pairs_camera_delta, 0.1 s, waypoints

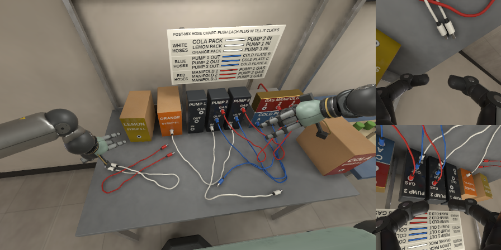R 333 -28 574, -45 13 88, -74 50 -45, 26, tips 0 -22 129, 23 102 129, 0 21 131, -23 102 129. L -382 121 676, -25 30 92, -73 56 -38, 26, tips 0 23 129, 23 -102 129, 0 -21 130, -23 -103 129. Base. Camera 737, 0 -67 -74

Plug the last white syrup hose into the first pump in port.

R: position x=+1 y=+0 z=+1 rotation rx=-0.2 ry=+0.2 rz=-0.1 grip=+1 thumb thumb_x=+0 thumb_y=-1 thumb_z=+0 index index_x=+0 index_y=+0 index_z=+0 middle middle_x=+0 middle_y=+0 middle_z=+0 ring ring_x=+0 ring_y=+0 ring_z=+0 | L: position x=+12 y=+14 z=+18 rotation rx=-0.6 ry=-5.7 rz=-7.7 grip=+1 thumb thumb_x=+0 thumb_y=+0 thumb_z=+0 index index_x=+0 index_y=+0 index_z=+0 middle middle_x=+0 middle_y=-1 middle_z=+0 ring ring_x=+0 ring_y=+1 ring_z=+0 | base forward=+0 left=+0 turn_left=+0.0
